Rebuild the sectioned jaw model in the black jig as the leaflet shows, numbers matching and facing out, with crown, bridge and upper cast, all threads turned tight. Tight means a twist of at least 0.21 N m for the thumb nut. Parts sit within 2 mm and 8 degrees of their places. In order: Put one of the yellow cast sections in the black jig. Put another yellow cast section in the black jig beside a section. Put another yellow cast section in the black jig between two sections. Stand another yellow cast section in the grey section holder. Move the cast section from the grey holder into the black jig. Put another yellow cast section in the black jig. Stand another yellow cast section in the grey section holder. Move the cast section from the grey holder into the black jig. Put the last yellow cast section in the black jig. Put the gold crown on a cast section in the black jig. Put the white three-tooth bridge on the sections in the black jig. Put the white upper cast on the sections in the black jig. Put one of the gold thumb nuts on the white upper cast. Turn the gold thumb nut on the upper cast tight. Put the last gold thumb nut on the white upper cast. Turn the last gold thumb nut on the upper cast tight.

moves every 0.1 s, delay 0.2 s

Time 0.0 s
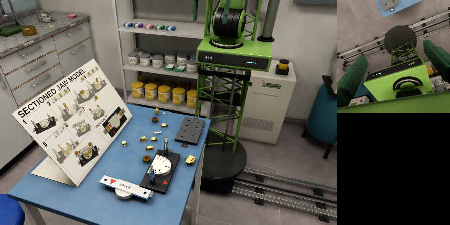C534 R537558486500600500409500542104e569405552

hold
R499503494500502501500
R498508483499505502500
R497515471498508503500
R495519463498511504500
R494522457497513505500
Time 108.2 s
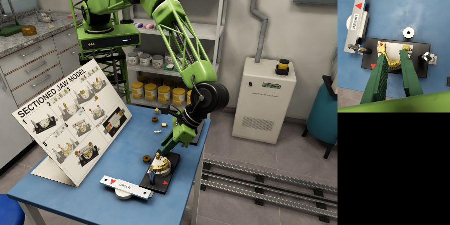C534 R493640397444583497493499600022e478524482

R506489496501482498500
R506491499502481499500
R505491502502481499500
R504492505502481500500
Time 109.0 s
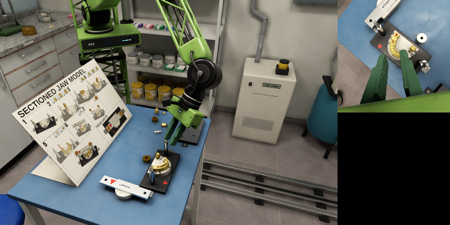C534 R498631396456585472440496580022e477505490

R501498511504482501500
R501498512504481501500
R501499514504481501500
R501499516504482501500
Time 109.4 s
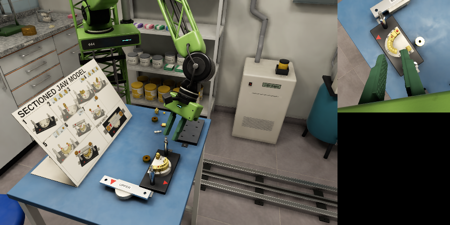C534 R498630400463586465421491561025e476497493

R500500517504482501500
R499501518504482501500
R499502518504482501500
R499503518504481501500
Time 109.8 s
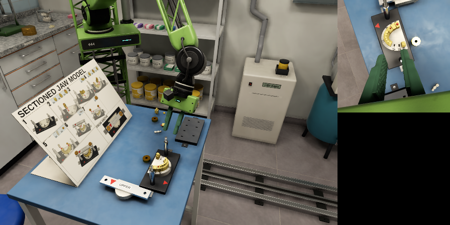C534 R499630406472588461408486536025e474490497

R499504518504481501500
R498503518504482500500
R498505518504482500500
R499506519504482500500
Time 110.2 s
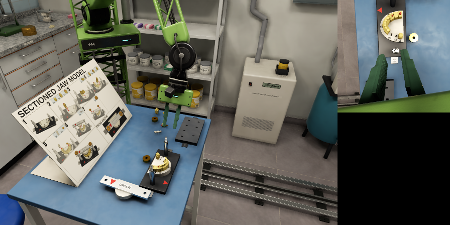C534 R498630414482589459402484508025e471483500

R499506519503481500500
R498506517503481500500
R498507516503481500500
R498508517503482499500
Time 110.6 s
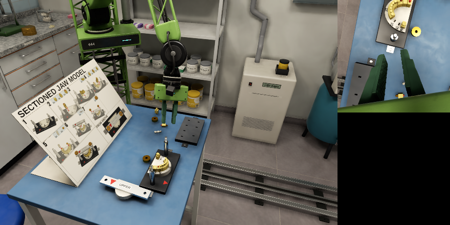C534 R498633422493591460403484480025e468479502

R498508517503482499500
R497508517503481498500
R498509518503481498500
R498509518502482498500
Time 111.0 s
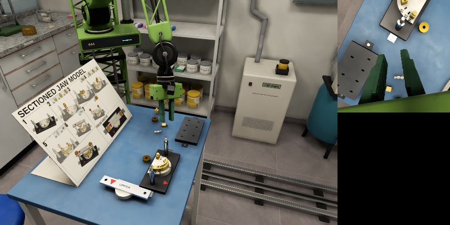C534 R497636429504593463413485453025e465477502

R498509515502484498500
R497509513502487498500
R497508512501489498500
R497509514501487497500
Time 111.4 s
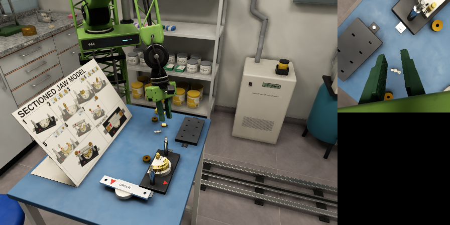C534 R496639436515594469428489431025e461476500

R497511517501484496503
R496512519501482496500
R496512520501481496500
R496512520501481495500
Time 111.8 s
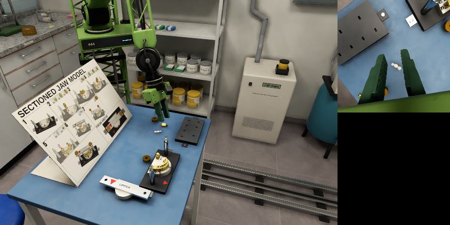C534 R495643442525593475443493418028e458478497

R496513520501482494500
R496512520501482493500
R496511520501482493500
R496510519501484493500
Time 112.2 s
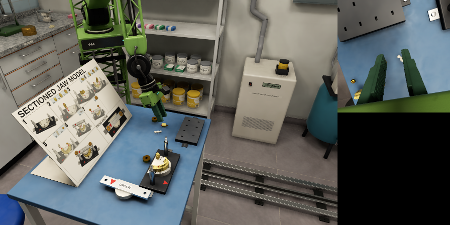C534 R493648450537592484467497406028e454481493

R497509516501487494500
R498507511500491496500
R499503505500496498500
R500500501
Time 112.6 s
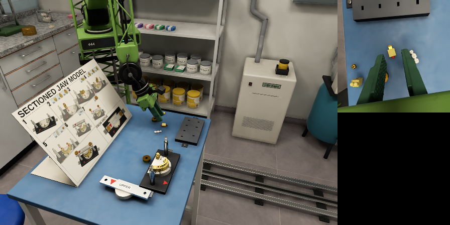C534 R492653458548587495490500401028e450485488

hold
hold
R502505499
R504512499
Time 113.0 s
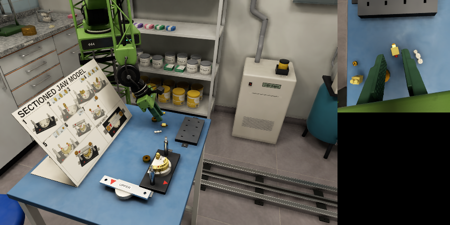C534 R492653459550587497493500400028e450486487

R505516499
R505516500
R503515500
R502514500500500500489
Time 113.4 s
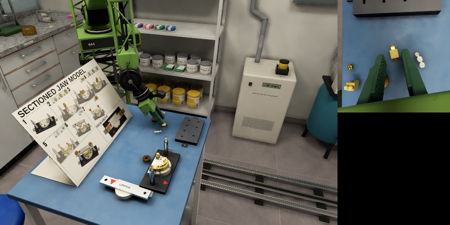C534 R493658459550587497493500400028e451490485

R501510500
R501504500
R501501500
hold
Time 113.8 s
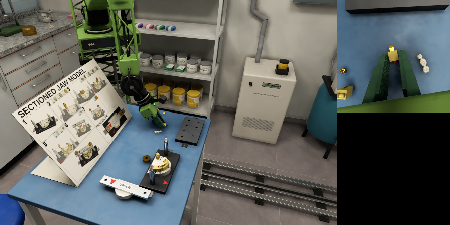C534 R494664459550587497494500400017e453495483

hold
R500500500500500500483
hold
hold
hold
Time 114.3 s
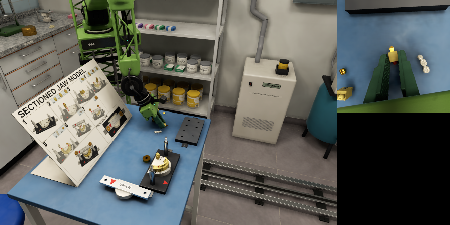C534 R494664459550587497493500400015e453496483

hold
hold
hold
hold
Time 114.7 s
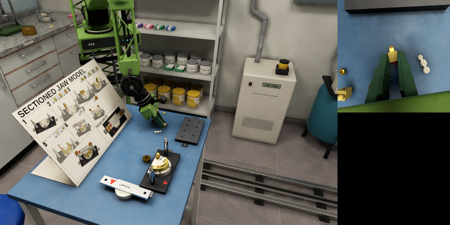C534 R494664459550587497493500400014e453496483

R500490500
R500480499
R501477498499503503500
R503483497498507506500
R504488497498510510500
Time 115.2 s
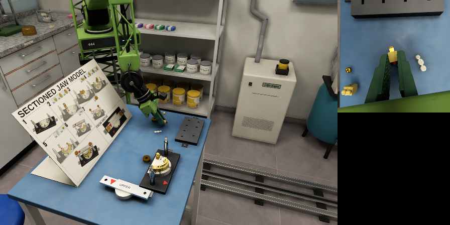C534 R494658459549587496493500400014e453492484

R501492497498513512500
R502493496498515512500
R502493496498515512500
R504492496499515512500
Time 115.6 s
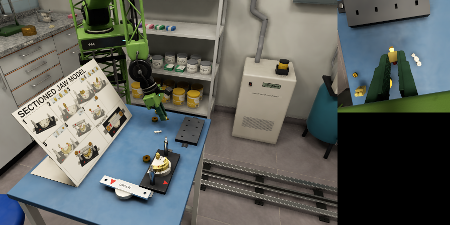C534 R495653457535593487477495403014e458484492

R505492495499516512500
R507493495500517511500
R508494496500517510500
R508495495501517509500
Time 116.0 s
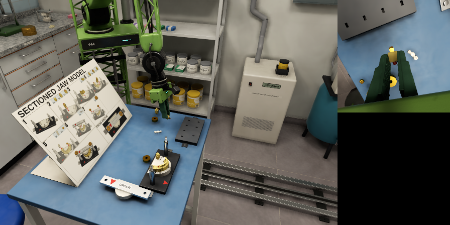C534 R497650455515597480457488411014e466480500

R507497497502517509500
R507498498503517508500
R508498498504517507500
R508498498505517506500
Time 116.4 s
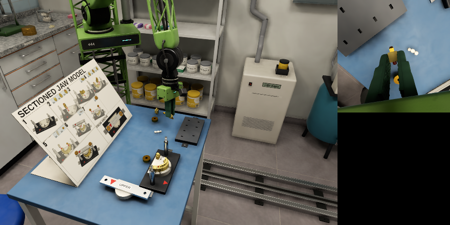C534 R500648454497598480437483424014e474480505

R508499499506517506500
R509500500506517505500
R510500500507517504500
R511500499508517503500
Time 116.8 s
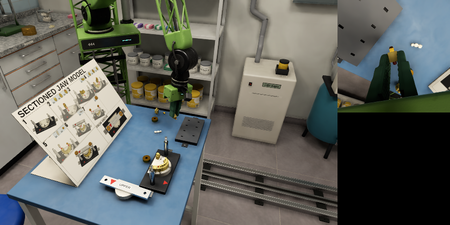C534 R504648454485598490422482441014e479484505

R511500499508517502500
R511501500509516501500
R510500501510516501500
R510500501511516500500
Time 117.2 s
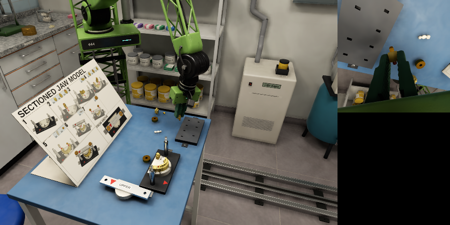C534 R508648453480598506410484460014e482490503

R511501502512515500500
R511501502512515499500
R511500502512514499500
R510500501513514498500
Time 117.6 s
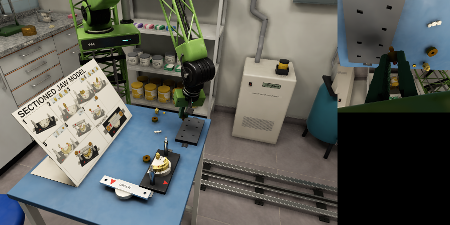C534 R513648454483595526403488480014e482497498

R512500501514514498500
R513502501514513497500
R514502501515512496500
R512502501515511496500
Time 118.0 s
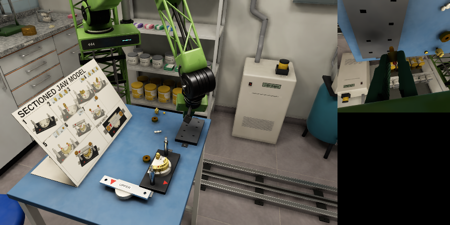C534 R518648455493588547400493499014e480505491

R512503501515511496500
R511502503516511496500
R509502502516510495500
R508502501516510494500
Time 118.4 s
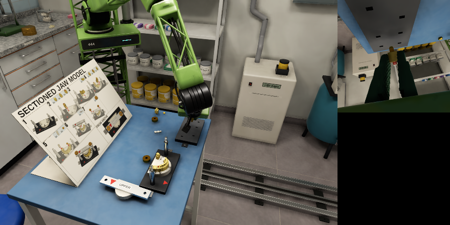C534 R524648455506576565401497514014e478516484

R508502501516509495500
R508502501515507495500
R507505500512506495500
R505511500507504497500
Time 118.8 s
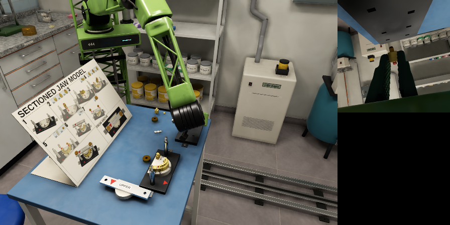C534 R527649456521558579404499527014e474528478

R502516500
R501511501501500500500
R500504501
hold
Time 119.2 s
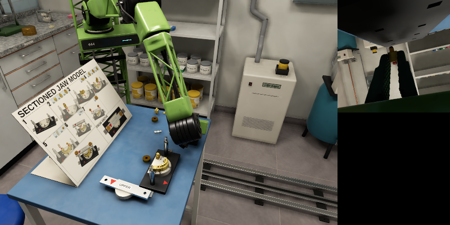C534 R529654456527550582405500531014e474538474

hold
R500503500499498500500
R499505501499496499500
R500506501
R500505500500498500500
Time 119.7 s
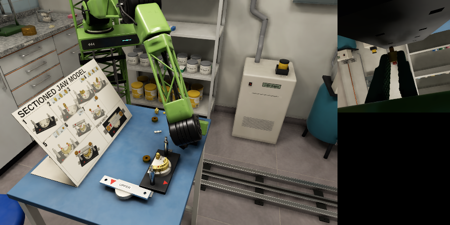C534 R529654456526550583405500530014e474540474

R500503500
R500501500500500500500
hold
hold
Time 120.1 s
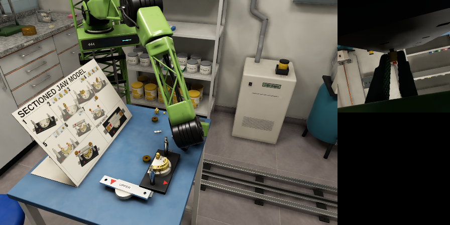C534 R529656456523550583404500526014e475542474

R500503500
R500505500
hold
R500500500500500500510
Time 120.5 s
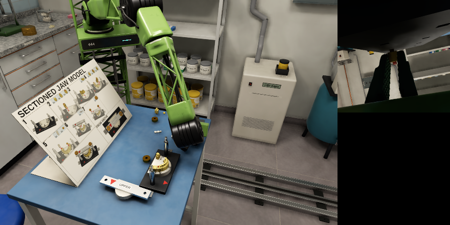C534 R529657456523550583404500527014e475542474

R500499500500500500508
hold
hold
hold
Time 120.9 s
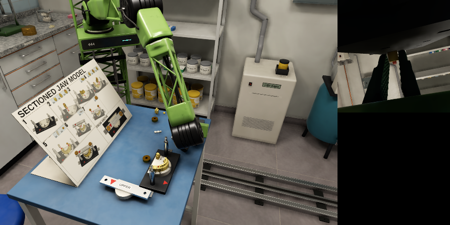C534 R529657456523550583404500527023e475543474

hold
hold
hold
hold
R500491500
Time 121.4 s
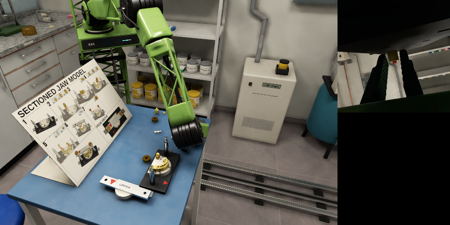C534 R529657456523550583404500527022e475543474

R500480500
R500469500
R500465500
R500469500
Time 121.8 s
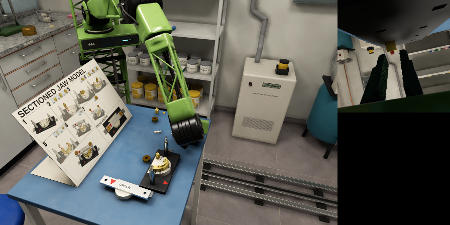C534 R529652456523550583404500527022e475540475

R500475500
R500487500
hold
R500500500
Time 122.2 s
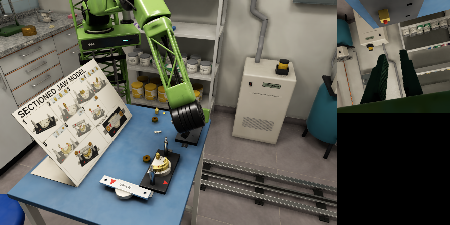C534 R529640456523550583404500527022e473529477

hold
B500499501
B496495510
B490487526
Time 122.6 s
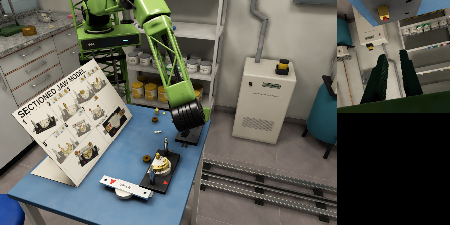C534 R529639456523550583404500527022e473528477

B483478544
B477473557
B474471562
B473472561
